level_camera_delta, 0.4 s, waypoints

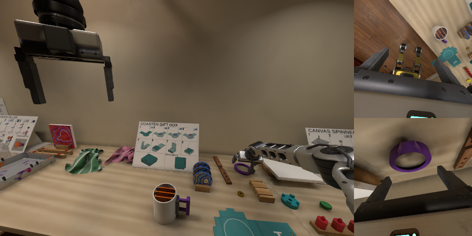R 410 438 638, 12 78 62, -98 0 19, 110. L -211 16 255, 0 100 0, 90 0 43, 110. Base. Camera 490, 0 24 97, 100 0 0

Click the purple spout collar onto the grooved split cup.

R500536500500500500500 L500500500 B500500500
